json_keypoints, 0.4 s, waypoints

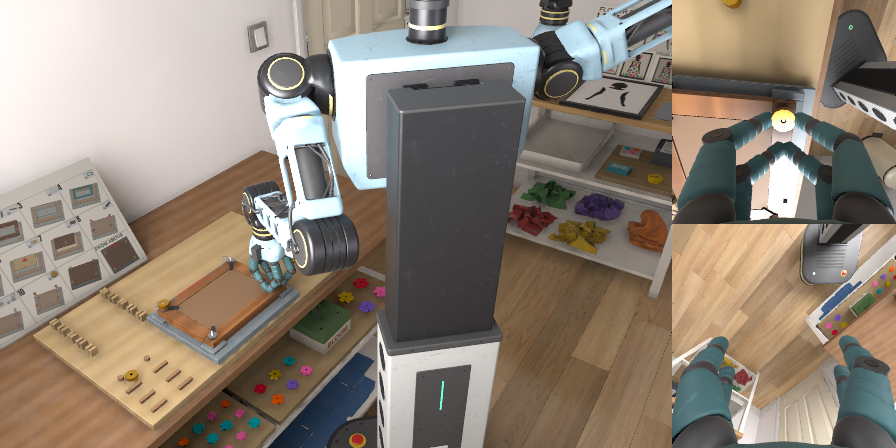R 340 -370 425, 0 0 -100, 0 100 0, 112, tips 19 -66 131, 19 66 131, -19 66 131, -19 -66 131. L 158 302 76, -1 0 -100, -65 -76 0, 18, tips 19 16 130, 19 -17 131, -19 -5 130, -19 5 130. Base. Camera -881 272 904, 83 -10 -55, -14 -99 -4
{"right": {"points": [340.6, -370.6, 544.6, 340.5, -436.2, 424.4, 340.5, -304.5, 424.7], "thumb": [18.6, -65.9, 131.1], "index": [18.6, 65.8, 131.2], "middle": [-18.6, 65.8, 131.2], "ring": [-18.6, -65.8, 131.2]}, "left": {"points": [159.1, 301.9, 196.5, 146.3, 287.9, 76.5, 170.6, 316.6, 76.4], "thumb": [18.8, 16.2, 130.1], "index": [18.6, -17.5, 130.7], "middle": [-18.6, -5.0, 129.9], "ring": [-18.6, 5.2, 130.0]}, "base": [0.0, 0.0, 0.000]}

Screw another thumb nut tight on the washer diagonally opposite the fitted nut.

{"right": {"points": [340.5, -371.0, 544.4, 340.3, -436.7, 424.3, 340.3, -305.0, 424.5], "thumb": [18.6, -65.8, 131.2], "index": [18.6, 65.7, 131.2], "middle": [-18.6, 65.7, 131.2], "ring": [-18.6, -65.7, 131.2]}, "left": {"points": [164.5, 305.7, 196.9, 154.9, 301.2, 76.8, 175.2, 311.6, 76.9], "thumb": [18.8, 1.1, 123.8], "index": [18.6, 8.2, 118.7], "middle": [-18.6, 16.7, 116.2], "ring": [-18.6, -16.3, 116.9]}, "base": [-0.1, 0.1, 0.000]}
